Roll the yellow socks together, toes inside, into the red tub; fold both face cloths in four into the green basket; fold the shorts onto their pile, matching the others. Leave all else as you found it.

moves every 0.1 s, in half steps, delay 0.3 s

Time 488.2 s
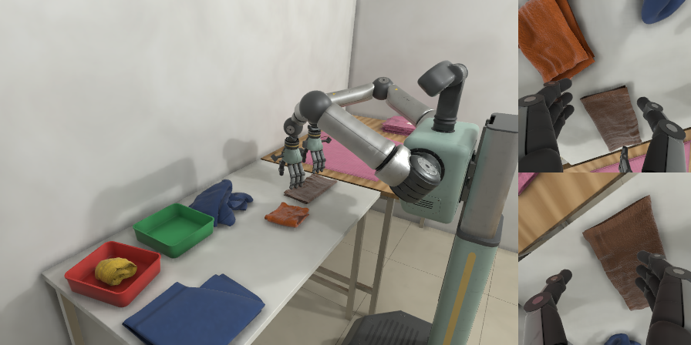C524 R562670644498600506544506411096t500441646i523554647m500554647r477554647e635577643 L530663591497600508454492588097t500559645i523446647m500445647r477446647e543566513

R492490471502524499500t500510500i500488500m500489500r500488500 L490486467503524501500t500491500i500512500m500511500r500512500
R492494471500524500500t500510500i500488500m500488500r500488500 L490486467503522501500t500491500i500512500m500511500r500512500
R490496471501524502500t500510500i500488500m500488500r500488500 L491486469503522501500t500490500i500511500m500511500r500511500
R491494473501526502500t500510500i500488500m500488500r500488500e478490480 L494486470503522501500t500490500i500505500m500511500r500505500e499486471
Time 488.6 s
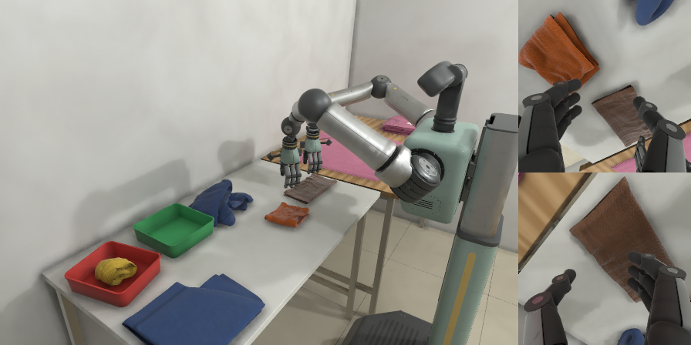C524 R559669638499600507527507404076t500448646i523540647m500541647r477541647e631575640 L528660585498599510471490595078t500552646i523459647m500457647r477459647e541563505

R492492471500524500500t500510500i500495500m500494500r500494500e478484475 L493486468503522501500t500491500i500504500m500506500r500505500e497490472
R492492471500524500500t500510500i500495500m500494500r500494500e478494478 L492486466503522501500t500490499m500505499e488504468
R492494471501524502500t500511500 L491486469503524501500t500489499e488508468
R490496471501524502500t500512500 L492488471502524499500t500497499i500503499m500503499r500503499e493502472
